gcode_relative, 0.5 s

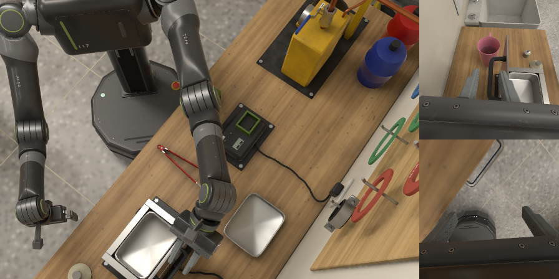R 641 -235 9, 0 0 -100, 0 -100 0, 110. L 844 161 346, 58 -50 -64, -70 -71 -8, 33. Camera 897 224 1418, -31 4 -95, 14 99 0

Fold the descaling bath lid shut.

T1 G91 G1 X-0.1 Y0.1 Z0.1
T2 G91 G1 X0.1 Y0.5 Z-37.6 A0.1 B0.5 C-0.4 S22.6
